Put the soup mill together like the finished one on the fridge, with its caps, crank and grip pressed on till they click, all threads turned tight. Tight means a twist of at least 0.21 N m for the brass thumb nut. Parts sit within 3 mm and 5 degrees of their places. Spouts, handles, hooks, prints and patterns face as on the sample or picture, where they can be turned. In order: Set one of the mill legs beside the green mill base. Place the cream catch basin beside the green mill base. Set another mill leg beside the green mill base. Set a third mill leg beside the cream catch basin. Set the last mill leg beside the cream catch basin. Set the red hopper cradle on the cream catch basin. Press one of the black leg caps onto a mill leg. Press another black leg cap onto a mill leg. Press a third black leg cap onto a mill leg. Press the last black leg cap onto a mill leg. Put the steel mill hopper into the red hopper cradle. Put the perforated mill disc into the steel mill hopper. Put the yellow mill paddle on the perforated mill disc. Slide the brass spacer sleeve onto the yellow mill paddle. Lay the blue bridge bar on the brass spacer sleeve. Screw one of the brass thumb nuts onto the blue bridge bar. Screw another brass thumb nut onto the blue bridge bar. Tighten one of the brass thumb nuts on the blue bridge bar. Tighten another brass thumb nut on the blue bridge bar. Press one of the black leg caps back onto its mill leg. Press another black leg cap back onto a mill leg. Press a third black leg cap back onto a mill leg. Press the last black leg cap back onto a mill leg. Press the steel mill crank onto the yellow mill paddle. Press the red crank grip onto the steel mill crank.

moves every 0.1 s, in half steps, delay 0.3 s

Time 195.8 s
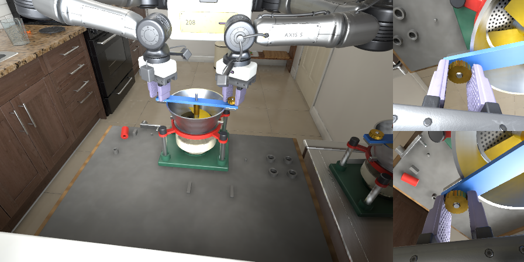C537 R476581400497600502580503440025e400518420 L529581394503600499419502559027e610530396

R524500499497532494500 L479500508501534506500
R524500499499512494500
hold
hold
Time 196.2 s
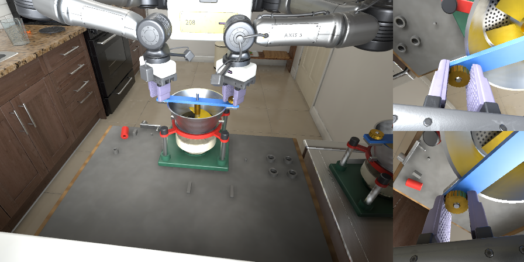C537 R476581400497600501567503426025e400518420 L529581394503600500432502574025e609530396

R524500499499500492512 L479500508501502506512
hold
hold
hold
hold
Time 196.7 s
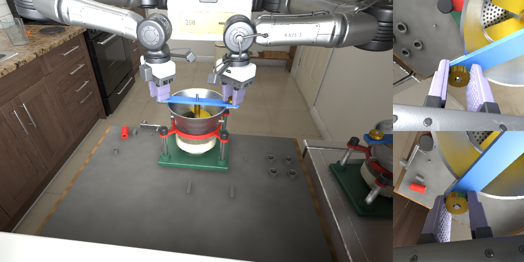C537 R476581400497600501565503424025e400518420 L529581394503600500435502576025e609530395

hold
R500500500500494498500 L498500500500492502500
R500500500500462498500 L500500500500460502500
R500500500500426500500 L500502500500426500500
